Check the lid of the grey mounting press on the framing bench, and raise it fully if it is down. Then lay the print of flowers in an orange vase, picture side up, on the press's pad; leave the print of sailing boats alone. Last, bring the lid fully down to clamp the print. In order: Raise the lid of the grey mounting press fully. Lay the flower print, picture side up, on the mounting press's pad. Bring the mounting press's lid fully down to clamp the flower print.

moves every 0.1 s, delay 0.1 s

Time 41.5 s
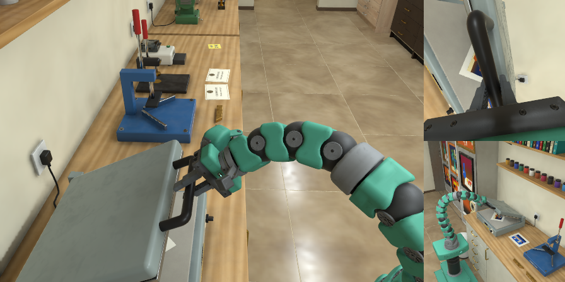C535 R484651401423564503436423502022e582615359

R518545501500500493500
R516546501500500493500
R513545501499500493500
R510539501499500494500
R507533501499500494500
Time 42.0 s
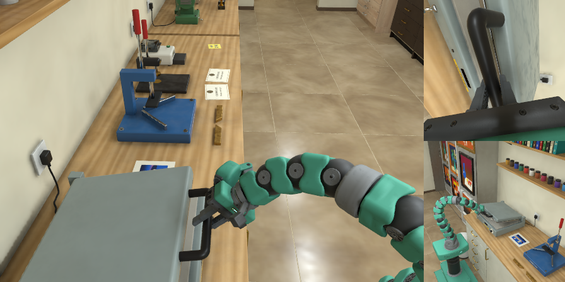C535 R493677400430572503428430502022e584621359

R505525501
R503515501500501497500
R502507501
R501501501
hold
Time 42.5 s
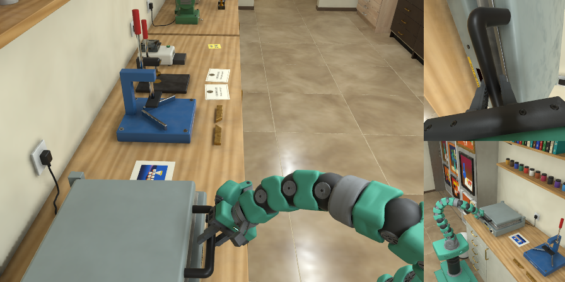C535 R495689400434575503425434502022e582623360

hold
hold
R501496501
R501498501
R501500501
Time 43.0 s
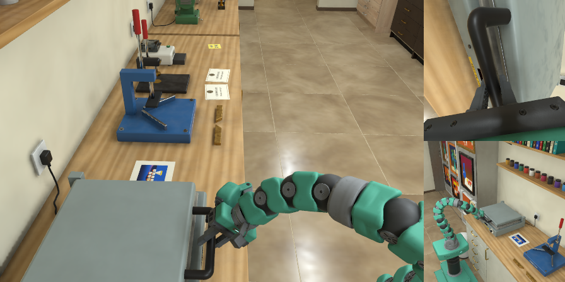C535 R495691400434575503425434502022e582623360

R501499501
R501501501
R501503501
R501506501
R500499500
hold
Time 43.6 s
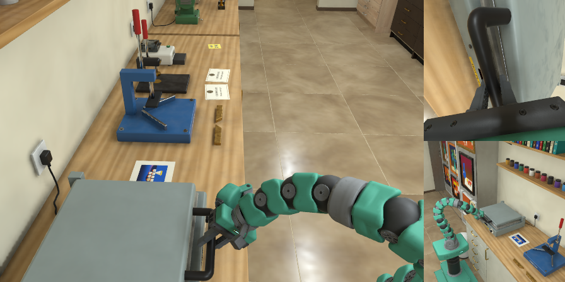C535 R495691400434575503425434502022e583623360

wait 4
R500499500500500500500
hold
hold
hold
R500499500500500500528
hold
hold
hold
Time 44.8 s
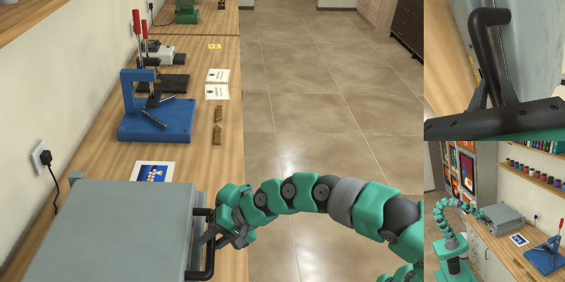C535 R495691400434575503425434502050e583623360

hold
hold
R500498500
R503495500
R508491500500500499500
R514484500
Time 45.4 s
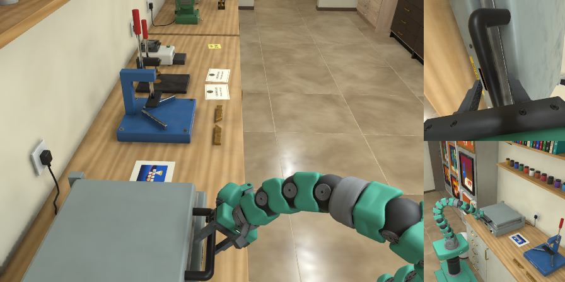C535 R496689400435576503424434502050e584623359

R518478499499500500500
R523472499
R527469498500500500515
R529467498
R528467498499499499532
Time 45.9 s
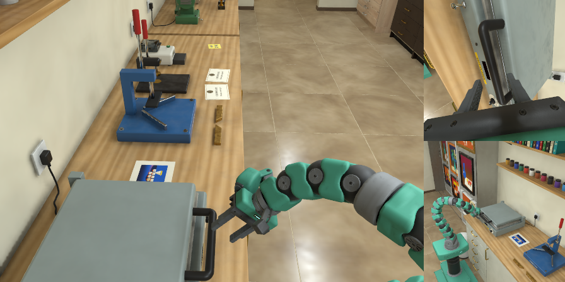C535 R509675400434575504425434503065e593620352

R525470498
R521475499500500500508
R515482498
R509487499
R504494500
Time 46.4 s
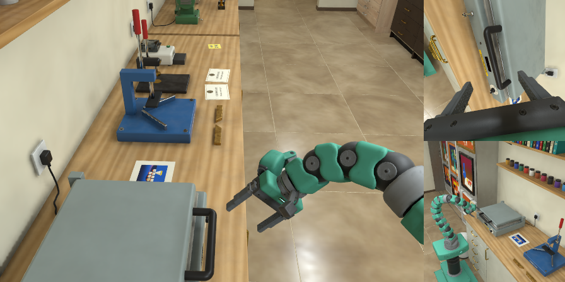C535 R519663399434575504425434502090e599618348

hold
R500499500
hold
hold
hold
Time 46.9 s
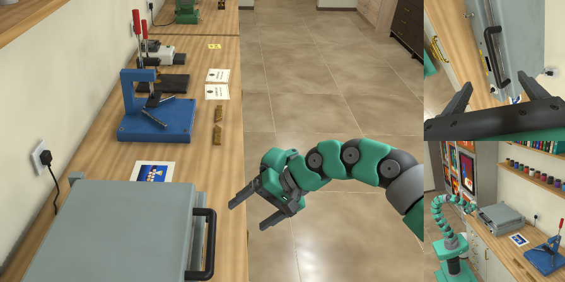C535 R520663399435576503425434502090e599618349

hold
hold
hold
hold
hold
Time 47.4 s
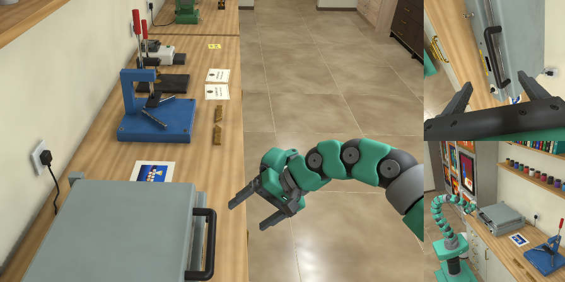C535 R519663399435576503425434502090e599618349

hold
hold
hold
hold
hold
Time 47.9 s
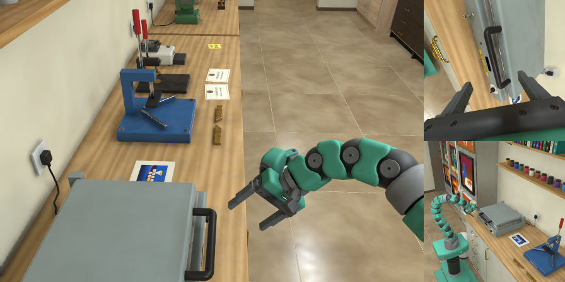C535 R519663399435576503425434502090e599618349

done
